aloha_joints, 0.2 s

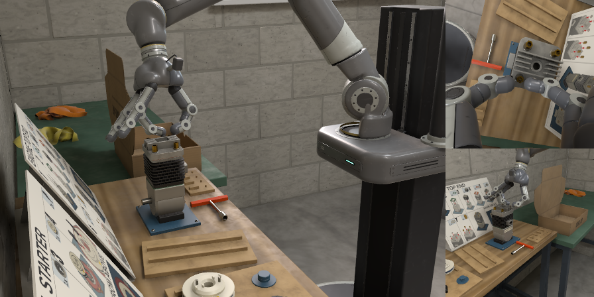R joints 39 29 41 89 -17 83 -42, 622 23 1041, 0 42 -91, 97 21 9, 12, tips 0 -19 158, 30 122 159, 0 17 160, -30 125 157. Torso joints 680. Base. Camera 898 1036 1364, -35 -88 -33, -92 38 -2
[0.681, 0.502, 0.709, 1.545, -0.289, 1.450, -0.725, 0.08, 0.000, -0.019, 0.158, 0.030, 0.122, 0.159, 0.000, 0.017, 0.160, -0.030, 0.125, 0.157, 0.680, 0.000, 0.000, 0.000]

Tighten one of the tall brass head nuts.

[0.681, 0.501, 0.709, 1.545, -0.289, 1.450, -0.725, 0.04, 0.000, -0.014, 0.158, 0.030, 0.124, 0.157, 0.000, 0.012, 0.160, -0.030, 0.126, 0.156, 0.680, 0.000, 0.000, 0.001]
